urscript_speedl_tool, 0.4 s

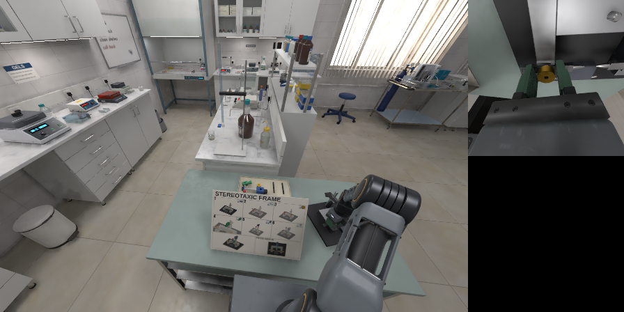R 500 757 398, 1 100 0, 95 -1 32, 35. Base. Camera 830, 0 63 77, 100 0 0

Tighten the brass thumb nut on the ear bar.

speedl(in_tool([0.002, 0.001, -0.002, 0.00, 0.00, -2.23]), a=5)
rq_move(160)
set_base([0.000, 0.000, 0.000])
